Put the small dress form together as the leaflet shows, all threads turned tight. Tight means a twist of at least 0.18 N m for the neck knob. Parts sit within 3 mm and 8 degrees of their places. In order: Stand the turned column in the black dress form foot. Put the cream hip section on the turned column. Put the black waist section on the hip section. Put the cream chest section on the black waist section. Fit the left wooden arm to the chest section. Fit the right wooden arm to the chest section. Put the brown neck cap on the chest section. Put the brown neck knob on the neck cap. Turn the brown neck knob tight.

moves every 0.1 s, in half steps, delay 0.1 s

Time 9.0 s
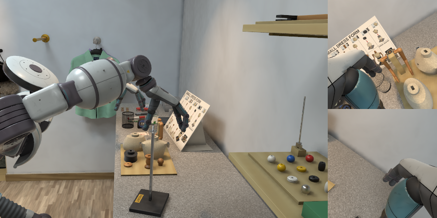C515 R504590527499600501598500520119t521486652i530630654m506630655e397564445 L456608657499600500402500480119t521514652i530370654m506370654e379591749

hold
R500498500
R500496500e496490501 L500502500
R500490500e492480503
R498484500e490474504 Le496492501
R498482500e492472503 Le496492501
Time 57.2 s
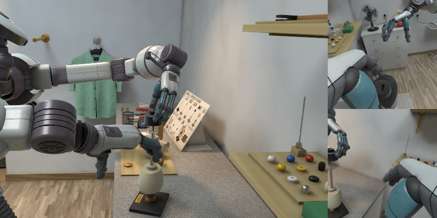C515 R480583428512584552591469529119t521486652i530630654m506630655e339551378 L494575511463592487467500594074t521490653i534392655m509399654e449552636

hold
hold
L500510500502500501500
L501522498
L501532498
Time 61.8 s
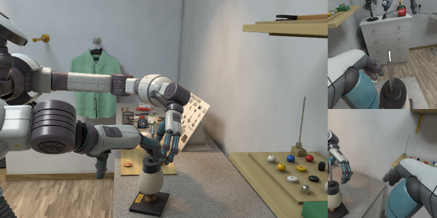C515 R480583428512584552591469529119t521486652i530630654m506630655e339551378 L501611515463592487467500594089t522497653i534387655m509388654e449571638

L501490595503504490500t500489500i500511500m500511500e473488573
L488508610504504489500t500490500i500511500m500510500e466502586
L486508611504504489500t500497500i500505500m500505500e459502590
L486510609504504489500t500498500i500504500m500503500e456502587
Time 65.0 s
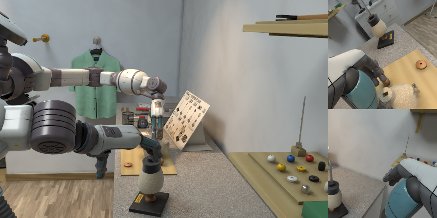C515 R480583428512584552591469529119t521486652i530630654m506630655e339551378 L493630618499600500481500598054t522479653i534405655m509405654e398575703

hold
L500504500
hold
Lt500496500i500504500m500503500
Lt500495500i500505500m500505500
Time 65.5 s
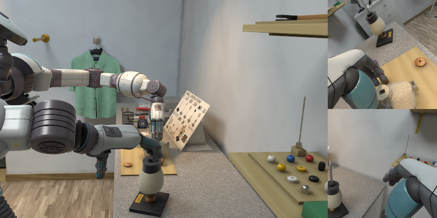C515 R480583428512584552591469529119t521486652i530630654m506630655e339551378 L493633618499600500481500598054t522479653i534405655m509405654e398576703

Lt500495500i500505500
Lt500495500i500506500m500504500
Lt500496500i500506500m500504500
Lt500496500i500506500m500504500
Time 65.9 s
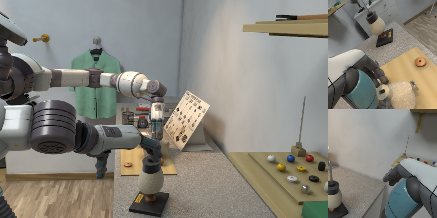C515 R480583428512584552591469529119t521486652i530630654m506630655e339551378 L493633618499600500481500598044t522474653i534410655m509410654e398576703

Lt500496500i500506500m500504500
Lt499496500i500506500m500504500
Lt499495500i500506500m500504500
Lt499500500i500501500m500504501
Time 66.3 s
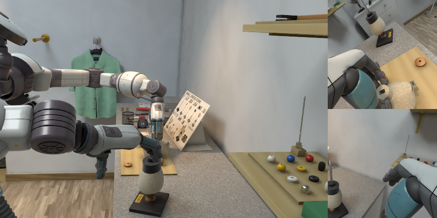C515 R480583428512584552591469529119t521486652i530630654m506630655e339551378 L493633618499600500481500598033t522470654i534417655m509415654e398576703

Lm500504500
Lm500505500
Lt501494499i500504499m500502499
Lt501485497i499508498m500505498
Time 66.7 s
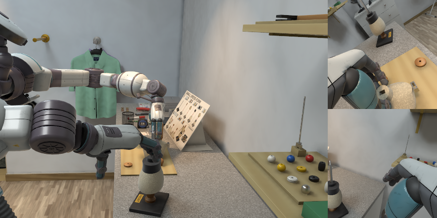C515 R480583428512584552591469529119t521486652i530630654m506630655e339551378 L493633618499600500481500598031t521471654i534418655m509419655e398576703

Lt501483497i499509498
Lt501482496i499509498m500506498
Lt502482495m500507497
Lt502482495i498510497
Lt502482495m499508497
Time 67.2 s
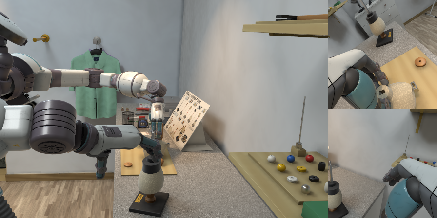C515 R480583428512584552591469529119t521486652i530630654m506630655e339551378 L493633618499600500481500598028t521468653i534420655m509419654e398576703

Lt502481495
hold
L499490497t503480495i499511497m500508497
L499476497e502484501
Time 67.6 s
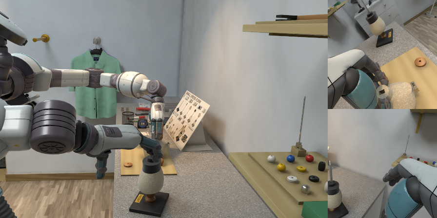C515 R480583428512584552591469529119t521486652i530630654m506630655e339551378 L493633618499600500481500598028t521468653i534420655m508419654e398576703

L500456479500492500500t503478494m500509496
L499438449500484500500t503477493i498512496m500510496
L500428422500476500500t503476493i498513496
L501424412501474498500
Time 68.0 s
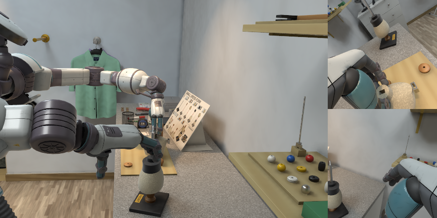C515 R480583428512584552591469529119t521486652i530630654m506630655e339551378 L493625613499600500475500597027t521468653i534420655m509420654e399572703

L499424410500472500500e531468481
L499424411500472500500e538464474
L501422412500474500500e541464471
L499422411500474500500e544464466
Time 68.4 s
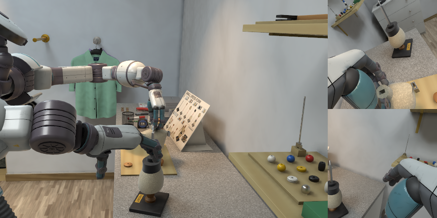C515 R480583428512584552591469529119t521486652i530630654m506630655e339551378 L493610595499600501457499590027t521467653i535420655m509420654e406566698

L499424411500472500500e546460462
L499424410498472499500
L499424410498472499500
L499424411500472500500
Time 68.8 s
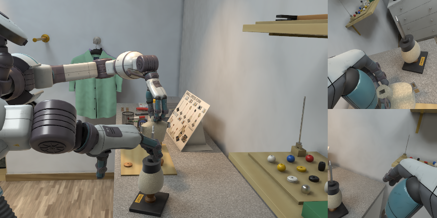C515 R480583428512584552591469529119t521486652i530630654m506630655e339551378 L493594577499600501440499580027t521467653i535420655m509420654e416558690

L501422412501472498500e551446439
L501422412501474498500e548438434
L499424411500474500500
L499424410500472500500
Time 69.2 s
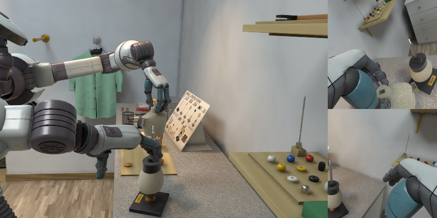C515 R480583428512584552591469529119t521486652i530630654m506630655e339551378 L494578558499600501425499566027t521467653i535420655m509420654e427548677

L499424410500472500500
L499422411501472498500e535434415
L499424411501474498500e529426409
L499422411501474498500
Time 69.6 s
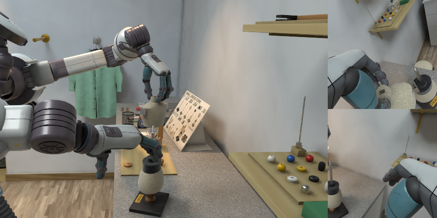C515 R480583428512584552591469529119t521486652i530630654m506630655e339551378 L494563540499600501413498550027t521467653i535420655m509420654e436535659

L498426413500474500500
L499428418500474500500
L499438424501476498500t504476494i497513496
L499450430501476498500e502446415
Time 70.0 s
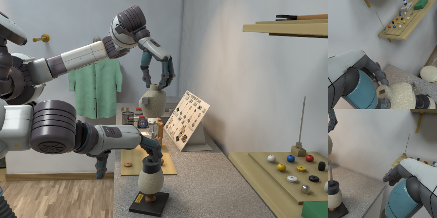C515 R480584428512584552591469529119t521486652i530630654m506630655e339551378 L494547522498600501405498532027t521467653i535420655m509420654e441521639

L500480448499478497500
L500514473499482497500
L501542492500486500500
L503546503500490500500
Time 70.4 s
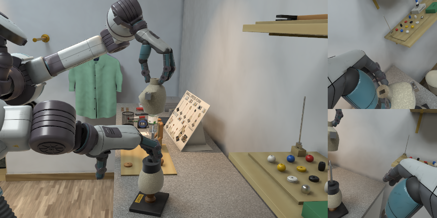C515 R480583428512584552591469529119t521486652i530630654m506630655e339551378 L493543511499600500401499517027t521467653i534420655m509420654e441515625

L501542503
L499538502e503512509
L498528499
L498512499
